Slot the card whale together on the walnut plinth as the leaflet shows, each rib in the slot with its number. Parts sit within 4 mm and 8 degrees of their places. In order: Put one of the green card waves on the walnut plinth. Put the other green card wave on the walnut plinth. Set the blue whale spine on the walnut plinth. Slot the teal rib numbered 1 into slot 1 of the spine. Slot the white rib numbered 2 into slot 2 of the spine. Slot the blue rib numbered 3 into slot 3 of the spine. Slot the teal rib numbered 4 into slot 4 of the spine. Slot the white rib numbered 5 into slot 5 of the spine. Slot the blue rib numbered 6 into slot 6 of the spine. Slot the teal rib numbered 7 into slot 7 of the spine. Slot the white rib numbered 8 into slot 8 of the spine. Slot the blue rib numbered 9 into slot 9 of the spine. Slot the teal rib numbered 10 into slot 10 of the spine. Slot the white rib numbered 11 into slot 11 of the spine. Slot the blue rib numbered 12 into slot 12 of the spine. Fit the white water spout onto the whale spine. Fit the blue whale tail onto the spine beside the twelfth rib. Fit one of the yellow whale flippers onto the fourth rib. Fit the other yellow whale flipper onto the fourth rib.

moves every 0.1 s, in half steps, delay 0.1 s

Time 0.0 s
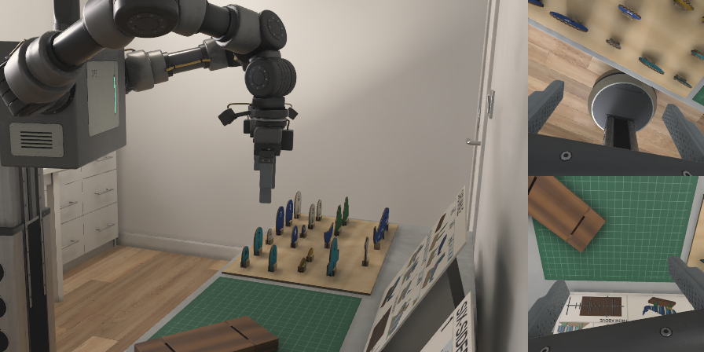C511 R505560521500600500507500600110e454474489 L500569640500600500493500400110e482490697

hold
R500494500 L500494500
R500482500e500484500 L500482500e500482500
R500466500e500466500 L500466500e500466500
R497454501e500454500 L498452499e500454500
R497444501e497450501 L497446501e497450501
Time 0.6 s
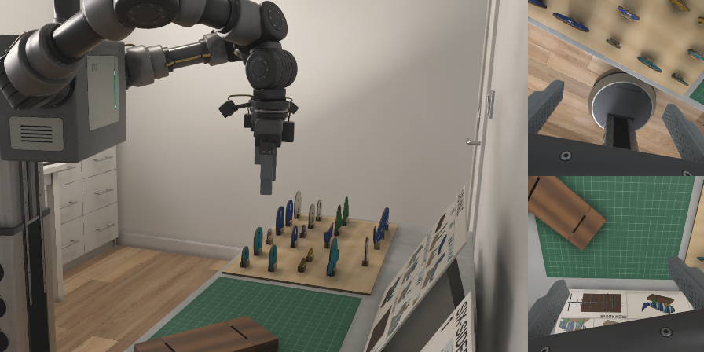C511 R505554521500600500507500600110e454468489 L500562640500600500493500400110e482484697

R500448500e497454501 L499450502e497454501
R500460500e500462500 L500462500e500462500
R500466500e500464500 L500464500e500464500
R500466500e500464500 L500464500e500464500
R500462500e500462500 L500462500e500464500
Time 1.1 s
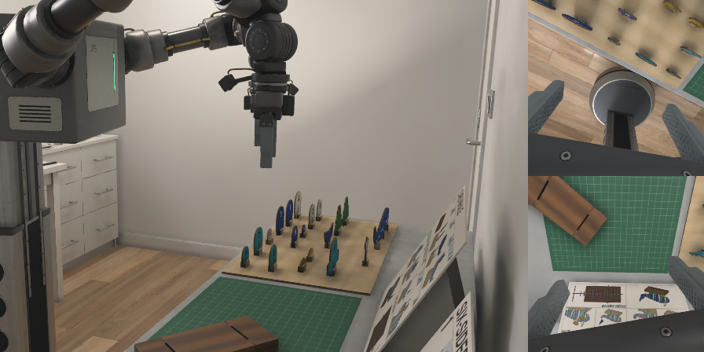C511 R505542521500600500507500600110e454457489 L500551641500600500493500400110e482473697

R498462499e501462498 L498464499e502464501
R500470500e503466499 L500472500e503466499
Re503482499 L500488500
hold
R500502500
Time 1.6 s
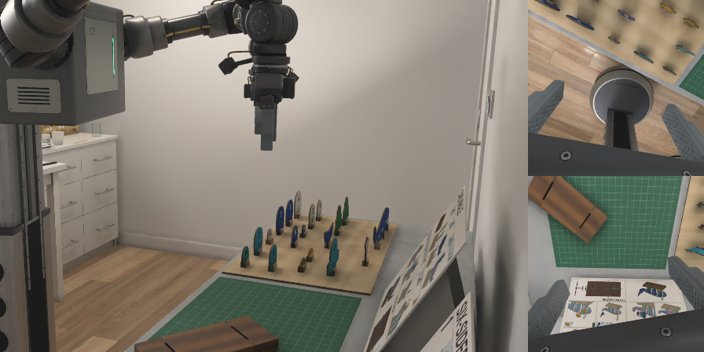C511 R505537521500600500507500600110e454451489 L500546640500600500493500400110e482467697

hold
hold
hold
B500500504
B500500511
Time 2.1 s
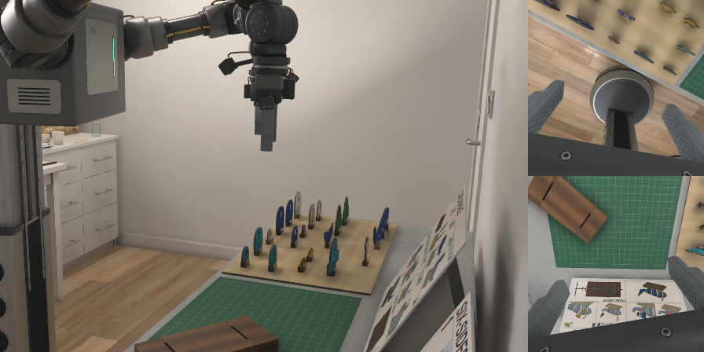C511 R505537521500600500507500600110e455451489 L500545641500600500493500400110e482467697

B500500520
B500500528
R501498504 B500500536
R501498504 L499498504 B500500543
L499498504 B500500550
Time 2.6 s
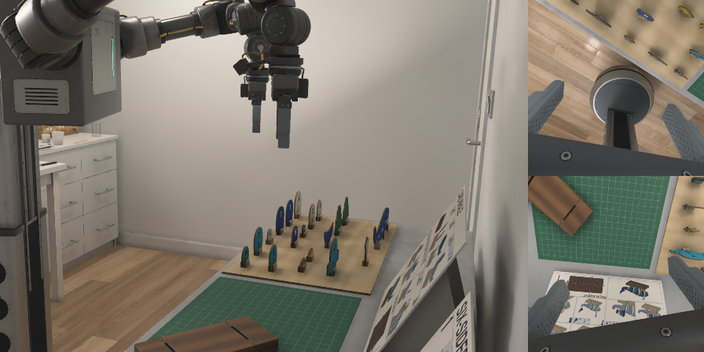C511 R514537536500600500496500600110e467451499 L495545655500600500504500400110e471467709

R499500502 B500500556
R499500502 B500500563
B500500568
R499498504 L497500503 B500500572
B500500576
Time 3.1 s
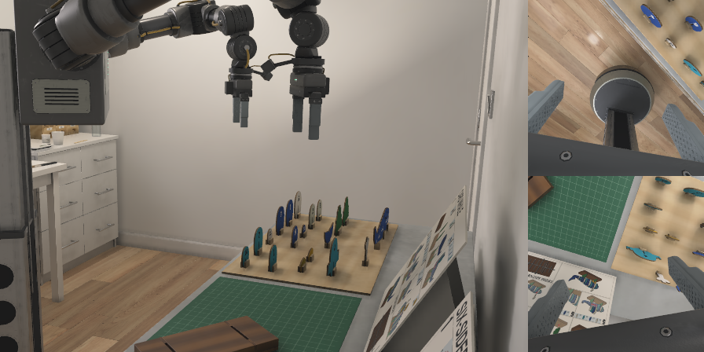C511 R526537572500600500472500596110e490451525 L481545683500600500528500404110e445466730

B500500580
B500500581
B500500583
B500500585
B500500585
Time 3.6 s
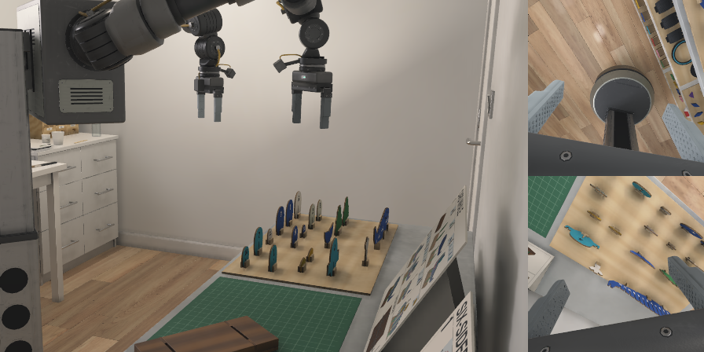C511 R530537620500600500445500583110e509451564 L453545712500600500555500417110e404467746

B500500585
B500500583
B500500581
B500500578
B500500574
